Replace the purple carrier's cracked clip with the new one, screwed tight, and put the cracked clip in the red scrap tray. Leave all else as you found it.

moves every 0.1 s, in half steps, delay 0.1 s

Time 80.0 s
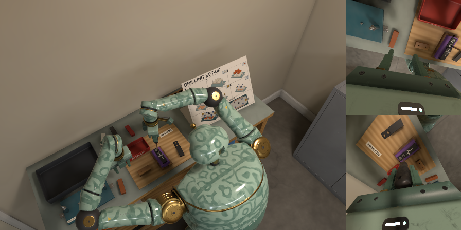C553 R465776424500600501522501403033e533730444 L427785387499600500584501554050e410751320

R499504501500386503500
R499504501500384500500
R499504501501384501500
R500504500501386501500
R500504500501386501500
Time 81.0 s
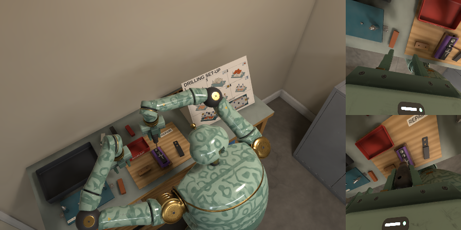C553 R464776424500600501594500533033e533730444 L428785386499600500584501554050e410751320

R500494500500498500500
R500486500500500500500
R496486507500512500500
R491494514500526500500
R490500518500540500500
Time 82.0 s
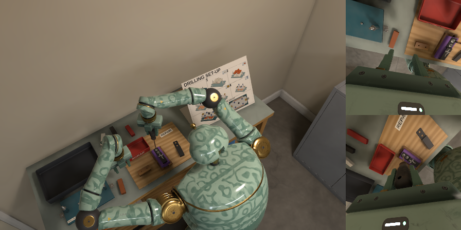C553 R462775428500600500597500477033e532731443 L427785387499600500584501554050e410751320

R501504499500534500500
R503506500500514500500
R503504500500524500500
R501500499500546500500
R501498499499574499500
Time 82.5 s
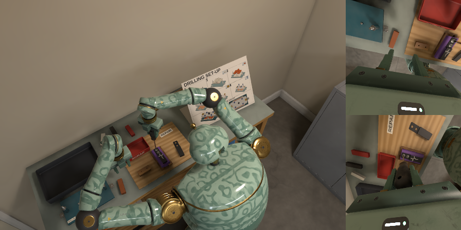C553 R462776428500600501584501446033e532731444 L427785387499600500584501554050e410751320

R501498499500596497500
R501500499501606499500
R503498497500608500500
R503498497500608500500e501506507
R501498499499608499500
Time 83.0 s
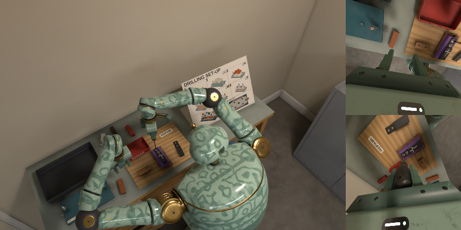C553 R462776428500600501506501400033e532731444 L427785387499600500584501554050e410751320

R500500497499606499500
R500498497500606497500
R501498499500608497500
R501498499500608500500
R501500499500608500500
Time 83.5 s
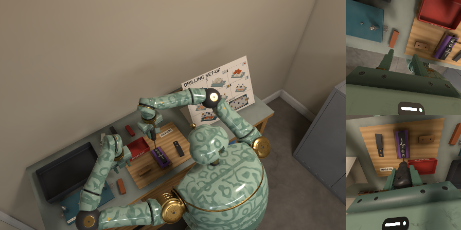C553 R462776428500600501418500443033e531732444 L427785387499600500584501554050e410751320

R500500497499608499500
R499498499500608497500
R500498500500608497500
R500498500500608500500
R500498500500608500500
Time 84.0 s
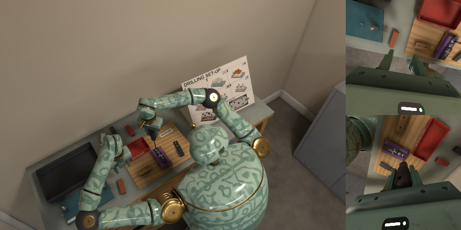C553 R462776427500600501409500542033e531732444 L427785387499600500584501554050e410751320

R500498500499608499500
R500498500499608499500
R500500500499608499500
R501500499499600499500
R501502499500562500500
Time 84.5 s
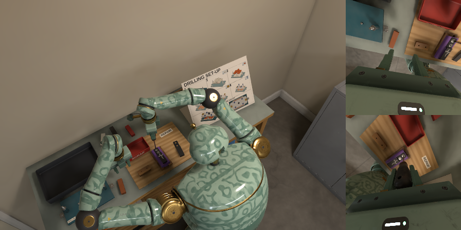C553 R461776428500600500489500599033e531732444 L427785387499600500584501554050e410751320

R503504500500520500500
hold
R500504500
hold
hold
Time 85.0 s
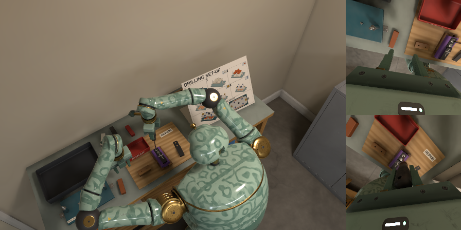C553 R462776428500600500507500600033e531732444 L428785387499600500584501554050e410751320

R501504499501452501500
R501506499501404501500
R500506497501388501500
R500504497501386501500
R501504499501384501500
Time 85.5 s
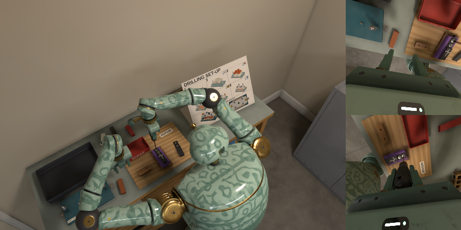C553 R462777427500600500444500583033e531732444 L428785387499600500584501554050e410751320

R501504499501386501500
R503504500501388501500
R503504500501386501500
R501504501501386501500
R500504500500388500500
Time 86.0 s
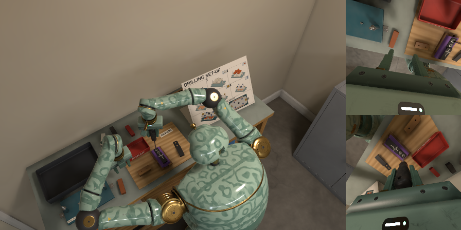C553 R462777427500600501400500490033e532732444 L428785387499600500584501554050e410751320

R501504501500388500500
R501504501500386503500
R501504501500384503500
R500504500501386501500
R500504500501388501500
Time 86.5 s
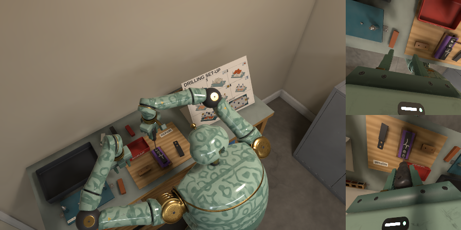C553 R462777428500600500461500408033e532732444 L428785387499600500584501554050e410751320

R500504500500388503500
R501504501499386501500
R499504501500386500500
R500504500501386501500
R500504500500386503500
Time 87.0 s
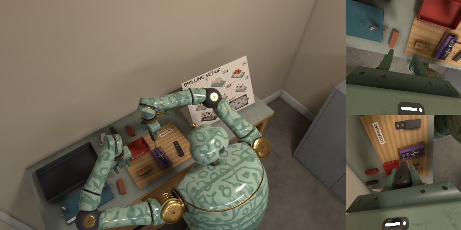C553 R462777428500600501561500421033e532732444 L427785387499600500584501554050e410751320

R500504500499386501500
R497504500500386500500
R499504499501386501500
R499504499501394501500
R500504500500434500500
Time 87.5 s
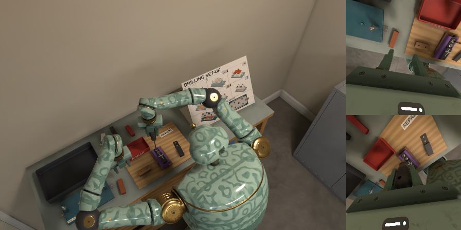C553 R462777428500600501599500515033e531732444 L427785386499600500584501554050e410751320

R500504500500476500500
hold
hold
R500498500
R500494500500504500500
R501492499500526500500
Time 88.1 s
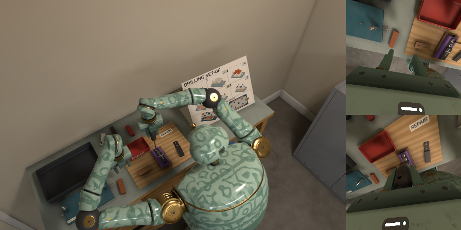C553 R462776428500600501594500534033e531732444 L427785387499600500584501554050e410751320

R503496500500552500500
R503498500500582500500
R503498500500606500500
R501498499499616499500
R503498497499616499500
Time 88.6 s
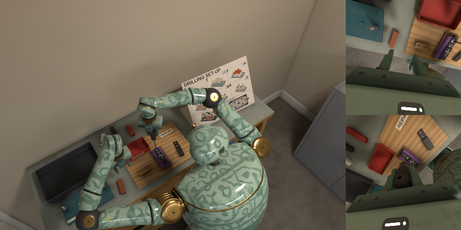C553 R462776428500600501597500474033e532731444 L427785387499600500584501554050e410751320

R503500497500616497500
R503498500501618499500
R501498499500618500500
R501498499500618500500e500506506
R503500497499616499500
